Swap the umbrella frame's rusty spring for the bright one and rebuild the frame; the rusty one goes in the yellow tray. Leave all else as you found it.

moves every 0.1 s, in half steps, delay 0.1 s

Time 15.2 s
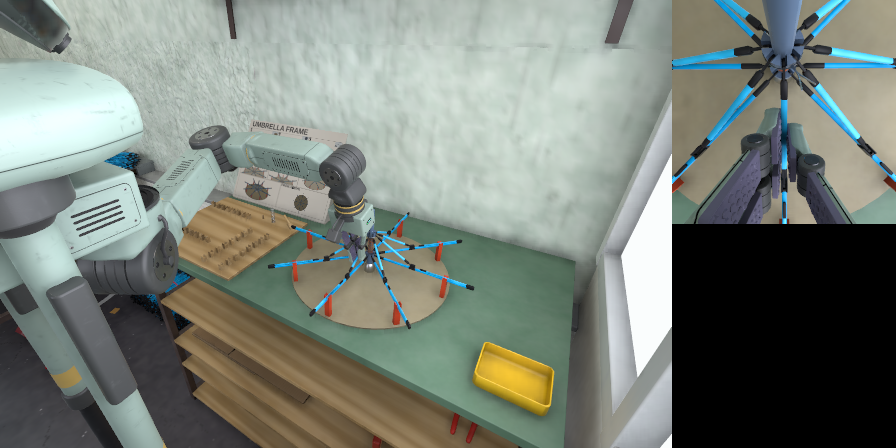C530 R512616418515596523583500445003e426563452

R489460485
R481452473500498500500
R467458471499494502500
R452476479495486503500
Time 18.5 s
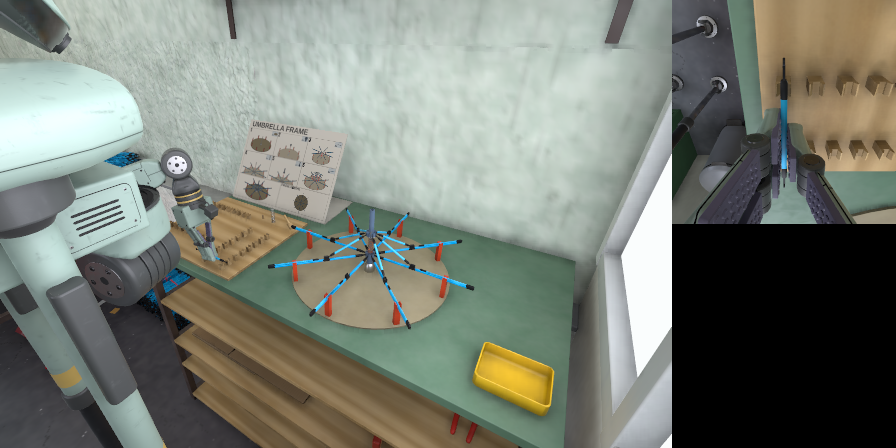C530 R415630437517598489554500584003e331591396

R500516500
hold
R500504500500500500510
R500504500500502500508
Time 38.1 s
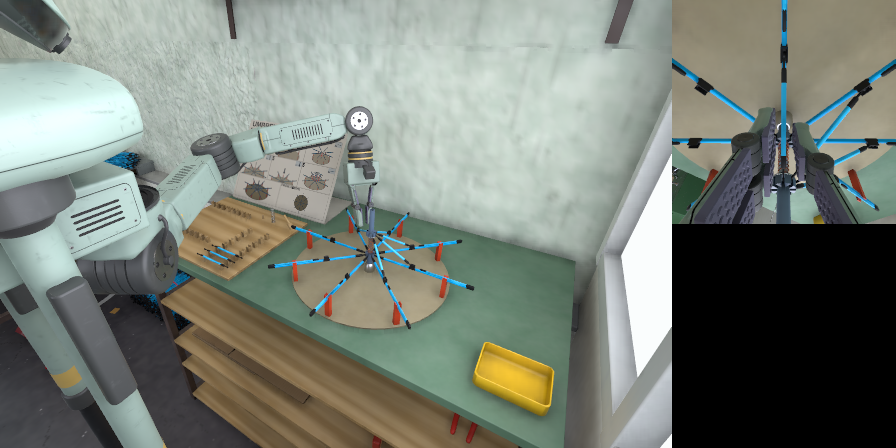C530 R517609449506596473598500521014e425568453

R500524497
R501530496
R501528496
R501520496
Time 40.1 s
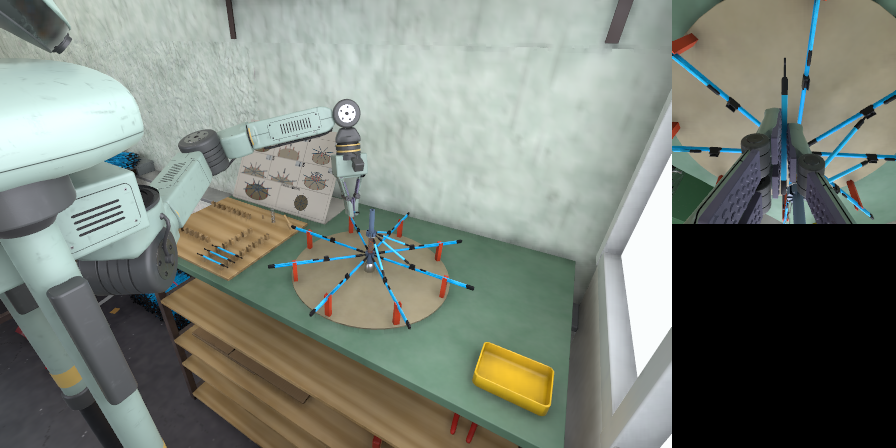C530 R507606455507597478596500529003e419566453

R387516499515472507500
R382520495515472510500
R381520494515470510500
R379520496515470510500
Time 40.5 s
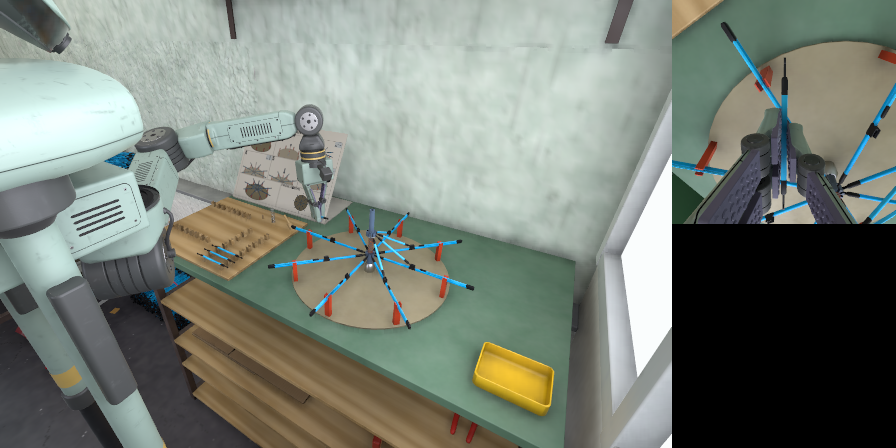C530 R481610455505600493587499550003e389563449

R379520496514470512500
R379520496515470513500
R381520494514470515500
R382520495512470513500
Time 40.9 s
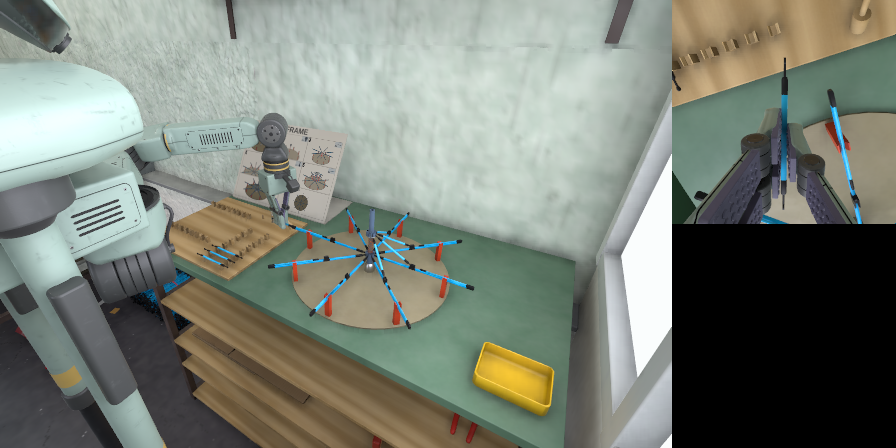C530 R456614454498600504574499567003e368560438

R379524496511470515500
R390526495511472515500
R403532495509476514500
R426538497506482511500
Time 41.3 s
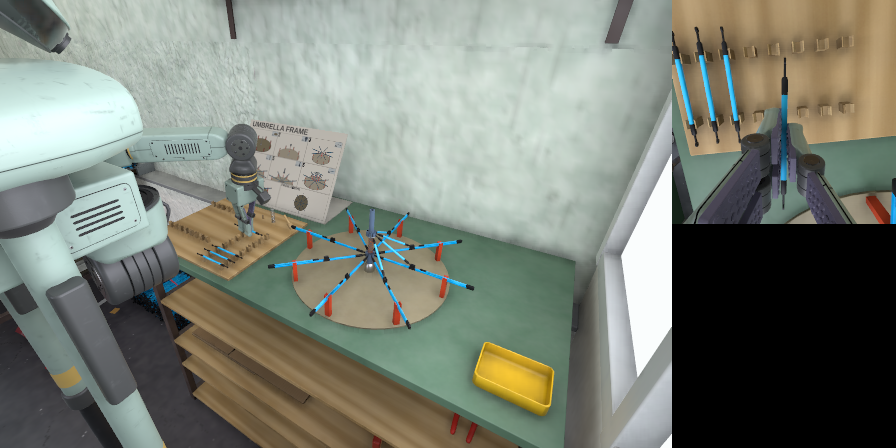C530 R433620453487599511560499580003e353559426

R449542498503486508500
R474534499
R490526499
R497514500
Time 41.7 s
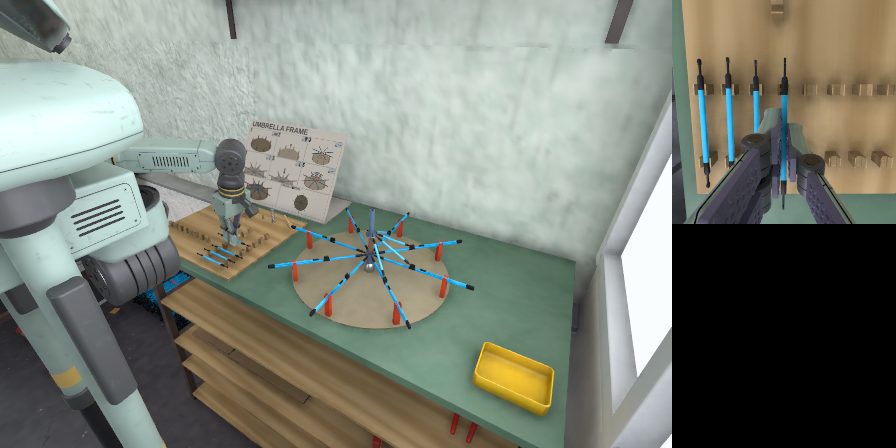C530 R426627453483598511554500584003e350561423

hold
hold
R500508500500498500500
R500516500e499514504
R500520500
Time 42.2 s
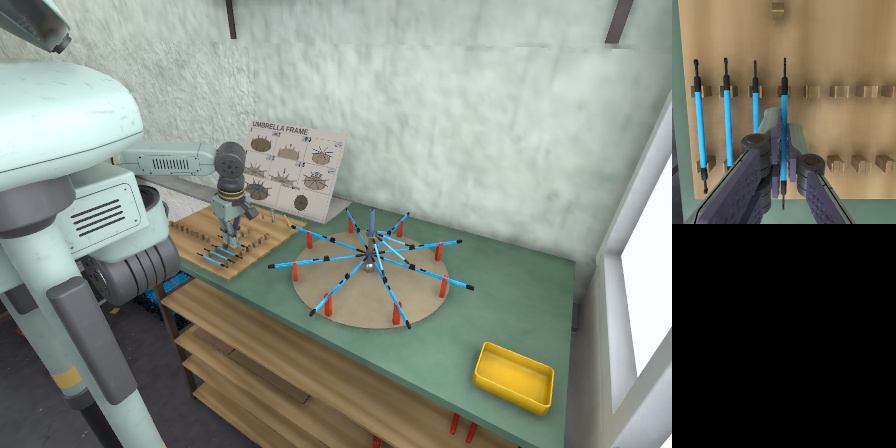C530 R426628453483598511554500584003e349562423

R500518500
R500514500
R500510500
hold
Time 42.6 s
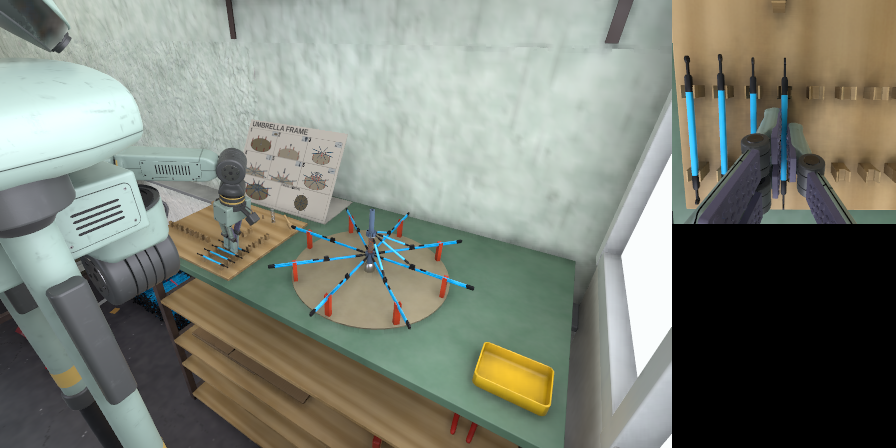C530 R426632453483598511554500584003e349564423

R500500500500502500510
R500500500500502500508
R500500500
hold
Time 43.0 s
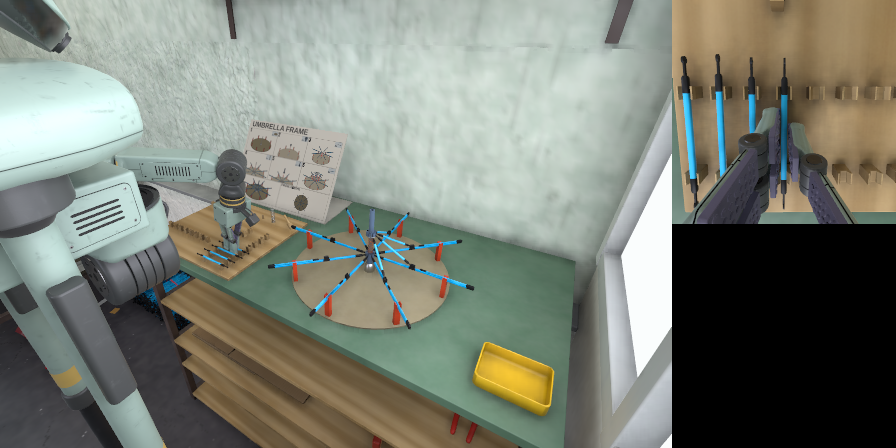C530 R426632453483598511555500584009e349564423

R500498500
R500488500
R502476501
R506454500500502500500
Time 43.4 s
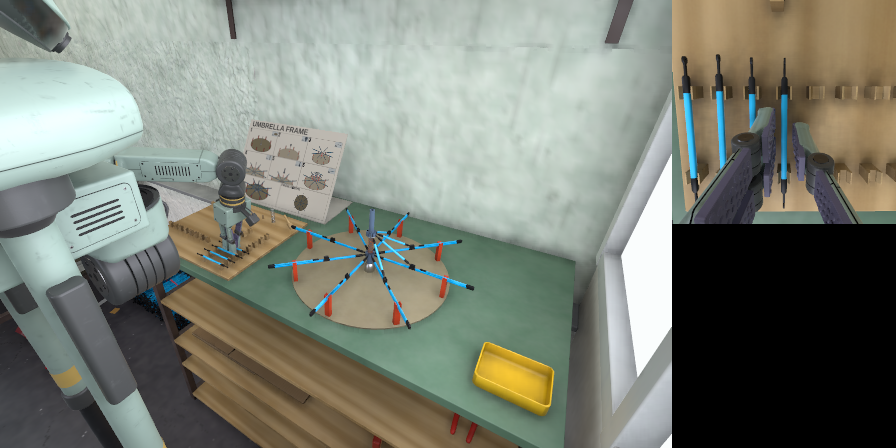C530 R426631453483598511555500584014e349563423

R514438499498506499500
R540434497498516496500
R566442497495528493500
R590454497491538492500
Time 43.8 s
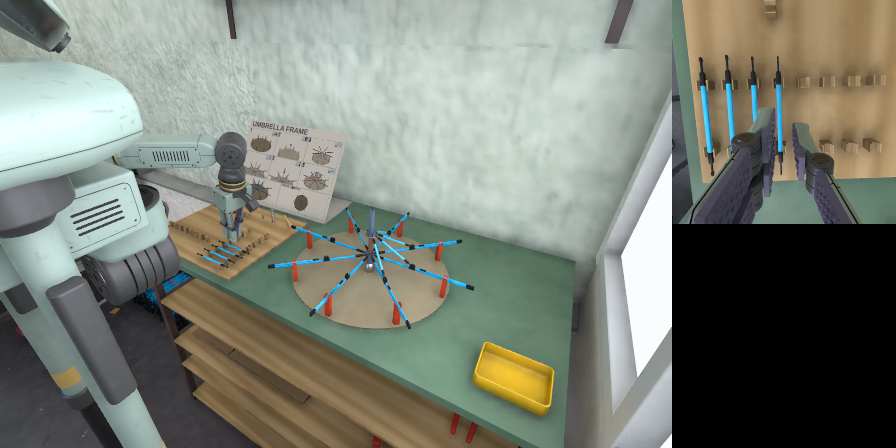C530 R432619452486598512561499579014e353558426

R602468496489544491500
R612482494488546490500
R612488494488548490500
R609490494488548492500
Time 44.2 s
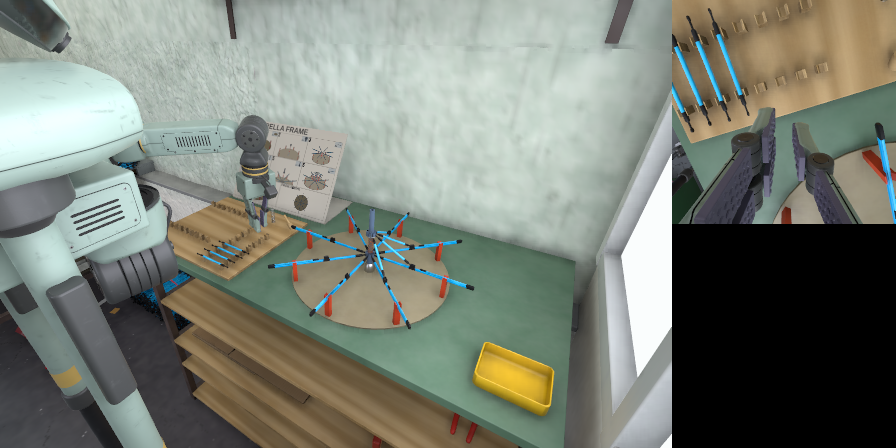C530 R450613451494600508580500560014e364558435

R609490494487548494500
R613490492487548494500
R612490494487548494500
R607490492485546495500
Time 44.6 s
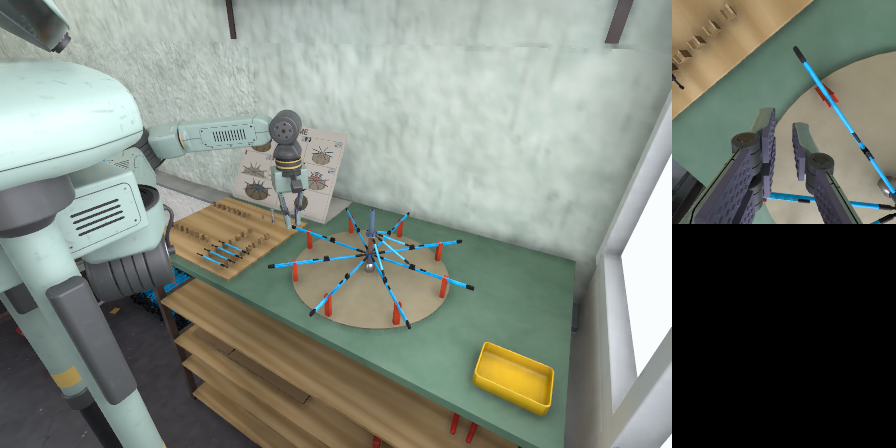C530 R475611450500600498597501526014e389562448

R607488493484546497500
R609490494486546498500
R610490492487548499500e621498510
R610490492486548501500e625480497
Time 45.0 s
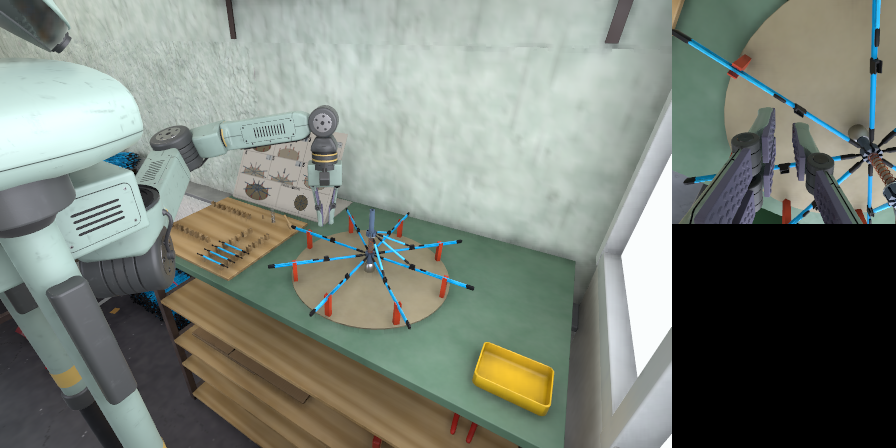C530 R498608448498599487600500492014e413563453

R606490494487546502500e625482487
R599492496490544502500e622482479
R592496495490540502500e614488472
R572502496492532503500e596496472
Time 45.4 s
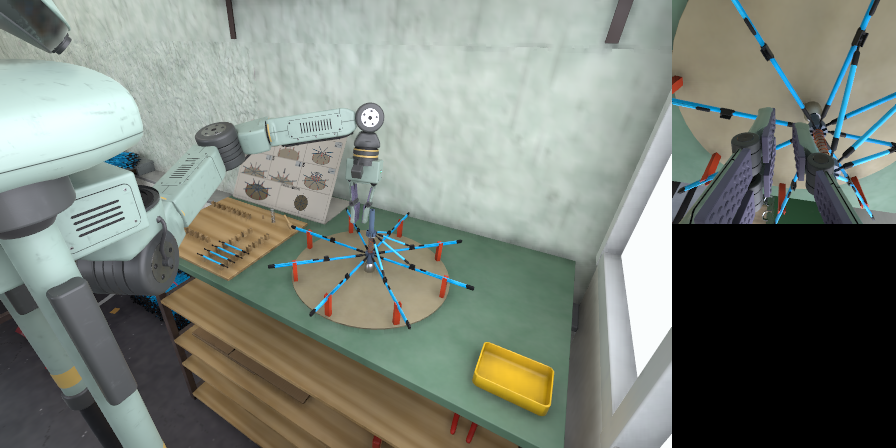C530 R520607447490597479592500460014e439560449

R555510498495524503500
R533514499499514502500
R516516500500506500500
R504510501501502498500
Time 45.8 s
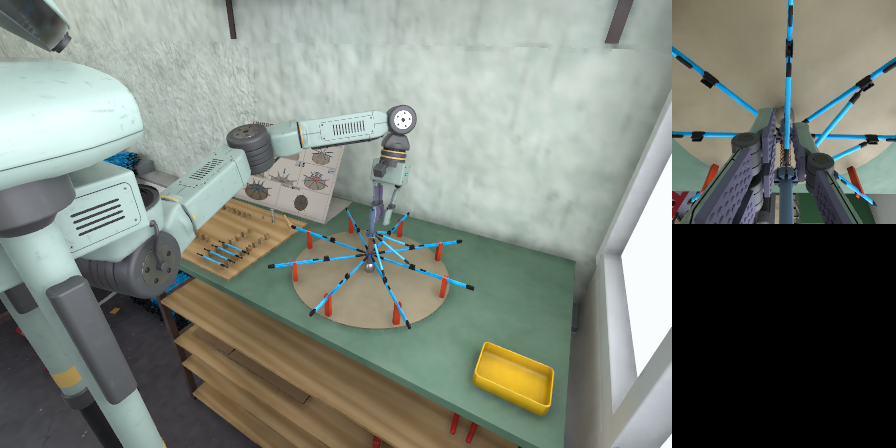C530 R530608446485596476584500446014e451562445

hold
hold
hold
R498512499
